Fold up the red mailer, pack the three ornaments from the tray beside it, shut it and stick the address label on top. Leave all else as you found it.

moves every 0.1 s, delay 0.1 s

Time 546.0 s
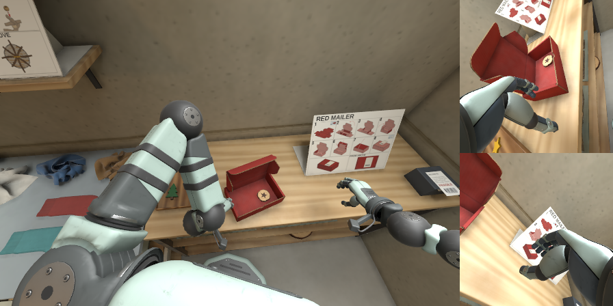C552 R593633306501597526505474596040t513513605i518566606m503566605r490566602e621576207 L492658299500600500442500418064t512503605i518418606m505435601r492466555e471562319 E514553

Lm501521466
hold
hold
Lm500501496
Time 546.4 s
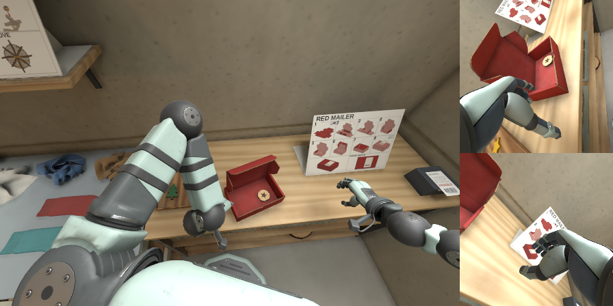C552 R593633306501597526505474596040t513513605i518566606m503566605r490566602e621576207 L492658299500600500442500418061t512510603i513411604m505463565r492466555e471562319 E514553

hold
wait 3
L491501507500499500500t500495502i500505502e462496510
L484502515499498500500t501491499i500510498e418498517
L480502521t500487495i500513494e393505510
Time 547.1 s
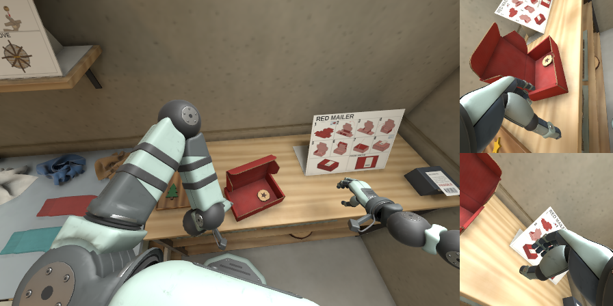C552 R593634306501597526505474596040t513513605i518566606m503566605r490566602e620576208 L490658301499600499442499418060t512510603i513412604m505464562r492466555e465562321 E514553

Re500500501 L479503522500498499500t500487489i500512488e401509496
L480502523t500489489i500508490e421505488
L480501526501498499500t500490499i500509499m500500499r500500499
L475503532500498499500t500499498i500500499m500499500r500500501
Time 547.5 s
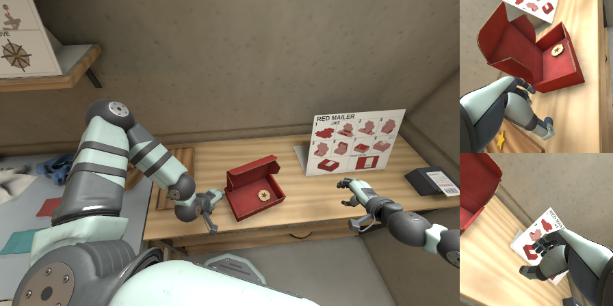C552 R593633306502597526505474596040t513513605i518566606m503566605r490566602e622577207 L483660310499600499445499416035t513494595i513429595m505464562r492466555e428564321 E514553

L469504537500497500500t500499497i500500498
L466505539500497500500t500492496i501508496m500500499r500500499
L466505539500497500500t500503499i500498499m500500501r499500500
L467505539501497500500t500502498i500498498
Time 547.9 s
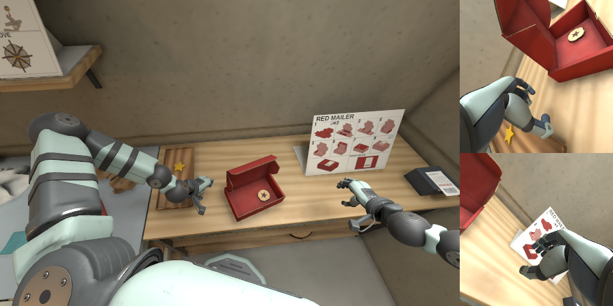C552 R593633306501597526505474596040t513513605i518566606m503566605r490566602e621577207 L471662325499600499449499414029t513489592i513432593m505463562r492466556e406564312 E514553

L467505539501496500500m500500501r500500501
L467505539500496500500e487503489
L467505539500497500500
L466505538500497500500
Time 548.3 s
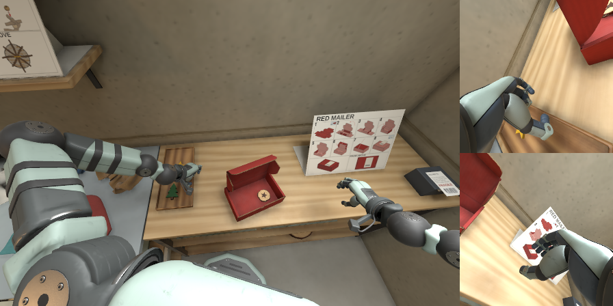C552 R593633306501597526505474596040t513513605i518566606m503566605r490566602e621577207 L457664342500600499454499411032t513491591i513430591m505463563r492466556e398564306 E514553

L467504538501497500500
L467505539501496500500
L469505536500496500500
L473504531500497500500
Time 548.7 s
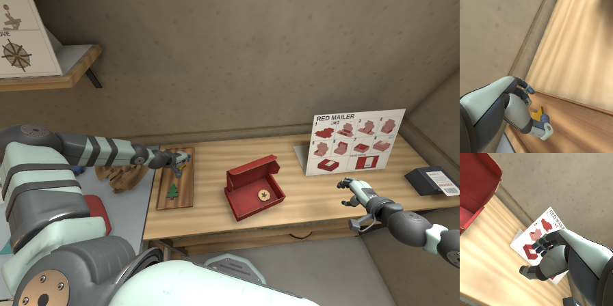C552 R593633306501597526505474596040t513513605i518566606m503566605r490566602e621577207 L443666359500600500458499409032t513491591i513430591m505463563r492466556e397565305 E514553

L480502523500498500500
L490501511
hold
hold
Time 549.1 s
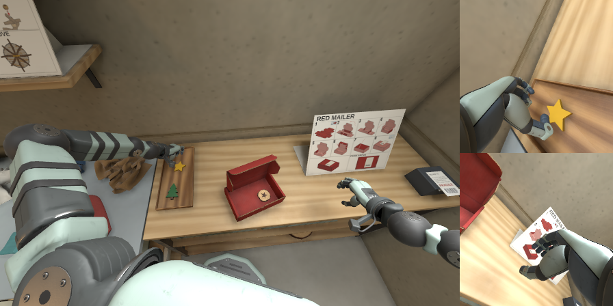C552 R593633306501597526505474596040t513513605i518566606m503566605r490566602e621577207 L435668369500600499461499408032t513491591i513430591m505463563r492466556e399567307 E514553

hold
hold
hold
L501500499
hold
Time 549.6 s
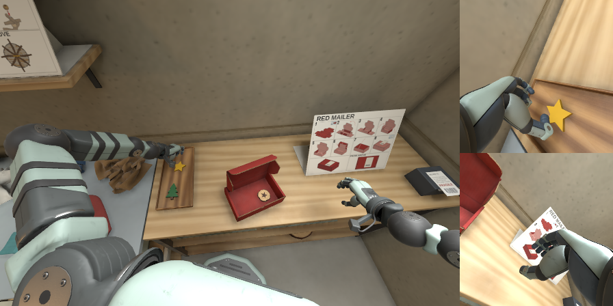C552 R593633306501597526505474596040t513513605i518566606m503566605r490566602e621577207 L435668369500600499461499408032t513491591i513430591m505463563r492466556e399567307 E514553

hold
hold
L498510497
L496522496501500500500
L495526497
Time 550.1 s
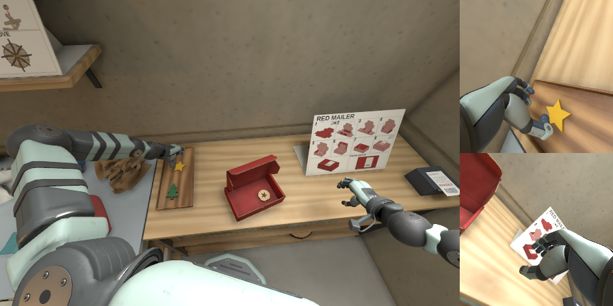C552 R593633306501597526505474596040t513513605i518566606m503566605r490566602e621577207 L435669369500600499461499408032t513491591i513430591m505463563r492466556e399568307 E514553

L496524498
L498519498
L499515498
L500512499
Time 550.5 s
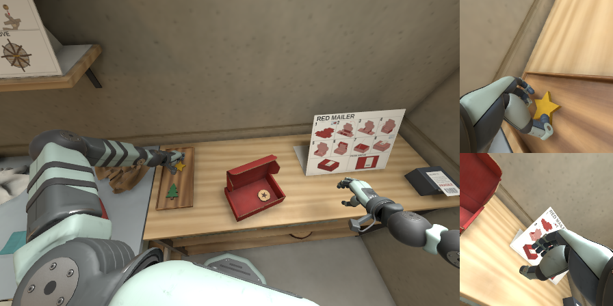C552 R593633306501597526505474596040t513513605i518566606m503566605r490566602e621577207 L433680368500600500461500408032t513491591i513430591m505463563r492466556e402574309 E514553

L500511499
L500507499
hold
hold
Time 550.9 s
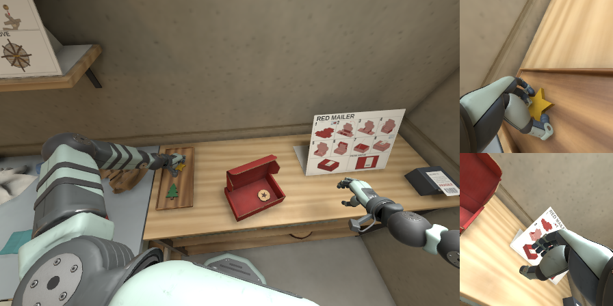C552 R593633306501597526505474596040t513513605i518566606m503566605r490566602e621577207 L433684368500600500461500408032t513491591i513430591m505463563r492466556e404578311 E514553

hold
L499500499
L499502499
L499504499
L500499499
hold
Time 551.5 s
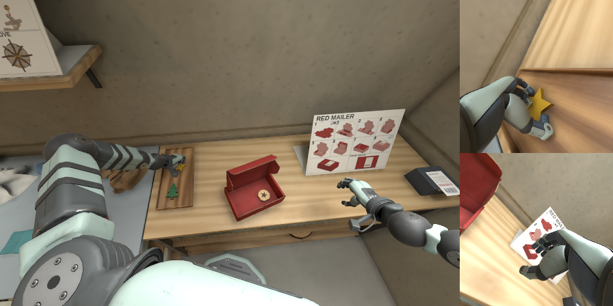C552 R593633306501597526505474596040t513513605i518566606m503566605r490566602e621577208 L433684368500600500461500408031t513491591i513430591m505463563r492466556e404578312 E514553

hold
hold
hold
hold
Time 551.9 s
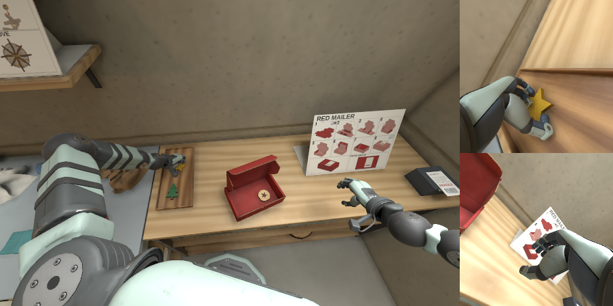C552 R593633306501597526505474596040t513513605i518566606m503566605r490566602e621577207 L433684368500600500461500408031t513491591i513430591m505463563r492466556e404577311 E514553

L499500499
L499502499
L499504499
L500499499
hold
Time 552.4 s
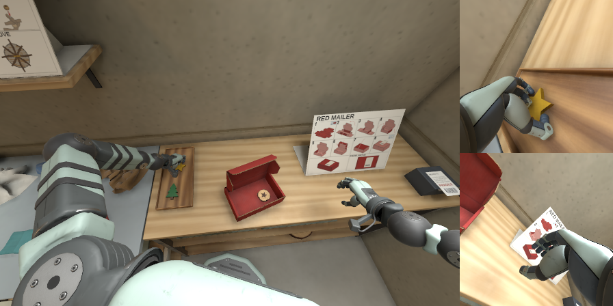C552 R593633306501597526505474596040t513513605i518566606m503566605r490566602e621577207 L433684368500600500461500408031t513491591i513430591m505463563r492466556e404578311 E514553

hold
L499500499
hold
hold
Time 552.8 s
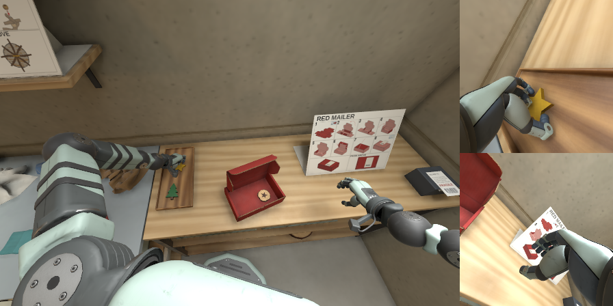C552 R593633306501597526505474597040t513513605i518566606m503566605r490566602e621577207 L433684368500600500461500408031t513491591i513430591m505463563r492466556e404577311 E514553

Lt500498500i500502501
Lt500495500i500505501
hold
Lt501495500i501505500
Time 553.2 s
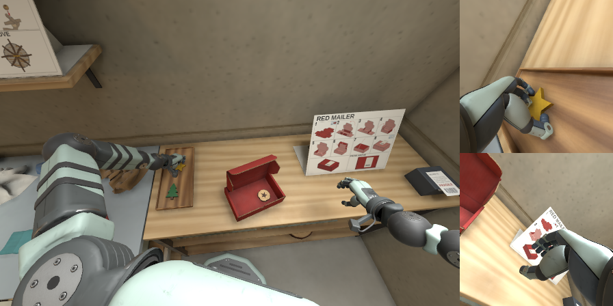C552 R593633306501597526505474596040t513513605i518566606m503566605r490566602e621577207 L433684368500600500461500408029t513489591i513432592m505463563r492466556e404578311 E514553

Lt501496500i501505500
Li501505500
Li500505500
Lt500499500i500505500
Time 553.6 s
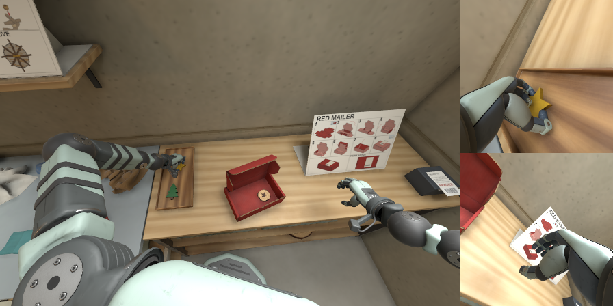C552 R593633306501597526505474596040t513513605i518566606m503566605r490566602e621577207 L433684368500600500461500408021t514484591i514438592m505463563r492466556e404578311 E514553

Lt500502500i500501500
Lt500499499i501502499m500500498r500500498
Lt500497498i501503498m500500497
Lt500496499r500500497
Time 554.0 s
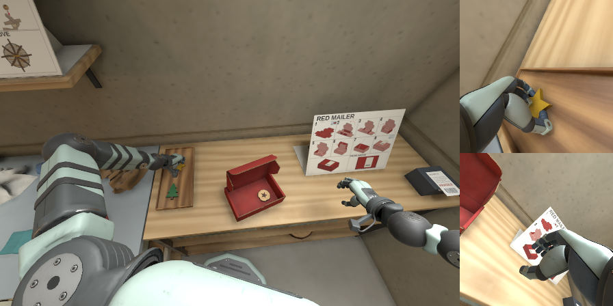C552 R593633306501597526505474596040t513513605i518566606m503566605r490566602e621577207 L433684368500600500461500408020t514484591i514440591m505463562r492466555e404578311 E514553

L500499500t500495499i500505499m500500497
Li500506499m500500497r500500498
Lr500500498
Lm500500497r500500498
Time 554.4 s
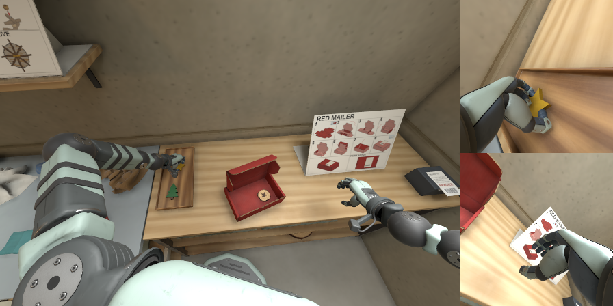C552 R593633306501597526505474596040t513513605i518566606m503566605r490566602e621577207 L433684368500600500461500408018t514483590i514441591m505463558r492466552e404578311 E514553

Lr500500498
hold
Lm500500498r500500498
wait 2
L500495499i501506498m500499498r500499498
L500489499
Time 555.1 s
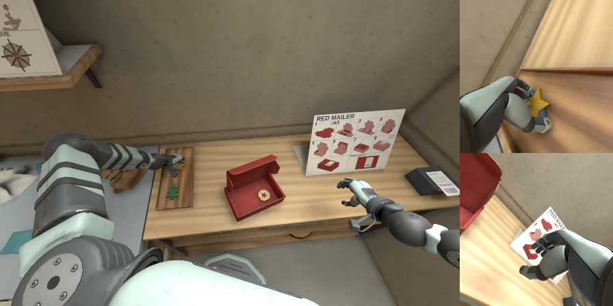C552 R593633306501597526505474596040t513513605i518566606m503566605r490566602e621577207 L433684368500600500461500408018t514482591i514441592m505463554r492466549e404578311 E514553

L500481499
L500474498
L504469493r500499499
L510469486
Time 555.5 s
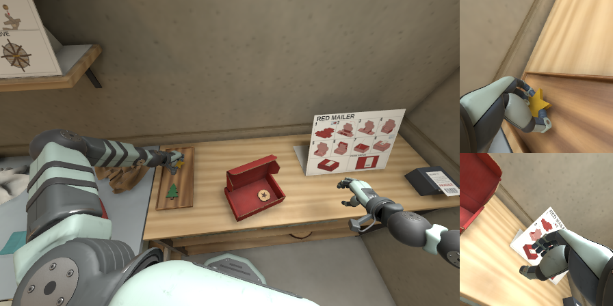C552 R593633306501597526505474596040t513513605i518566606m503566605r490566602e621577207 L433677367500600500461500408018t514482591i514441592m505462553r492465547e401572309 E514553

L521477474
L530486463500500500500
L535491457e495496495
L536492456
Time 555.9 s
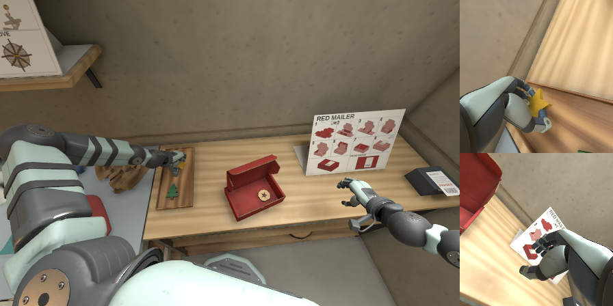C552 R593633306501597526505474596040t513513605i518566606m503566605r490566602e621577207 L441668358500600500461500408018t514482591i514441592m505462552r492464546e397565305 E514553

L535493456
L535493456
L536494455
L536494456
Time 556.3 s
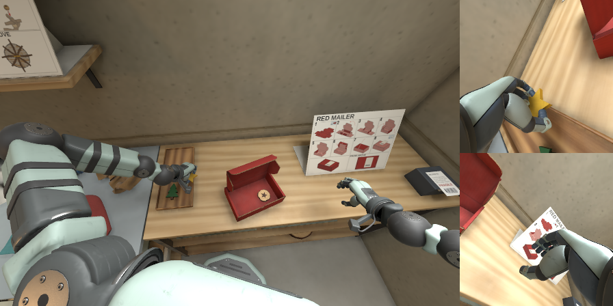C552 R593633306501597526505474596040t513513605i518566606m503566605r490566602e621577207 L456665339500600501461500408018t514482591i514441592m505462552r492464546e398564306 E514553

L535493456e532502523
L534493457e545501528
L526495466499500500500e546501525
L519496476e547500521
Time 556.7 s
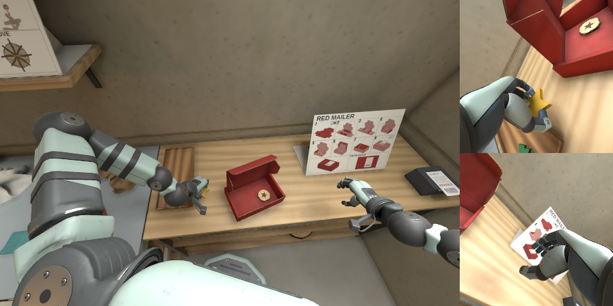C552 R593633306501597526505474597040t513513605i518566606m503566605r490566602e621577207 L471662321500600501461500408018t514482591i514441592m505462552r492464546e412564315 E514553

L514498480e557498519
Re500497500 L512498481e575496518
L513497482500499501500e590498510
L517496483e598502499
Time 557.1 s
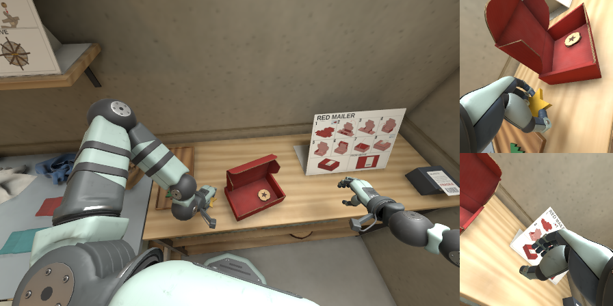C552 R593632306501597526505474596040t513513605i518566606m503566605r490566602e621576207 L479660312500600500460500408018t514482591i514441592m505462552r492464546e436563323 E514553

L520497484e594506488
L521498483e582504478
L524498486501499500500e560500477
L535500495e526497488
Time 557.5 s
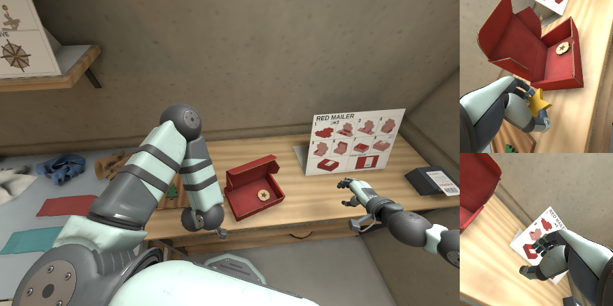C552 R593633306501597526505474596040t513513605i518566606m503566605r490566602e621576207 L487660304500600500460500408018t514482591i514441592m505462552r492464546e473565318 E514553

L546503506e501496499
L550504517e489497505
L550505523e489499505
L550505525e497503502
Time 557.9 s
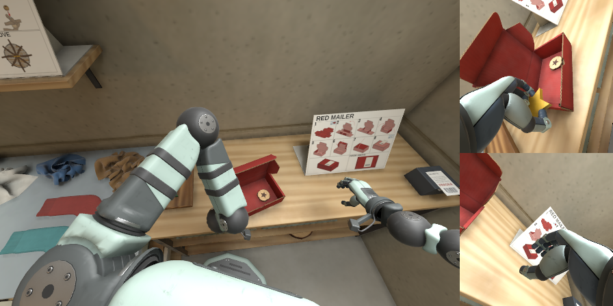C552 R593633306501597526505474596040t513513605i518566606m503566605r490566602e621576208 L505661306500600501461500408018t514482591i514441592m505462552r492464546e479564316 E514553

L548505524e502505499
L541504521
L531503516
L516501508
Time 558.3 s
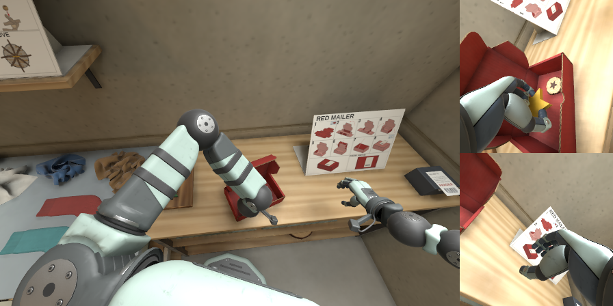C552 R593633306501597526505474596040t513513605i518566606m503566605r490566602e621576207 L525663316499600500461500408018t514482591i514441592m505462552r492464546e480566316 E514553

L504500502
hold
hold
hold
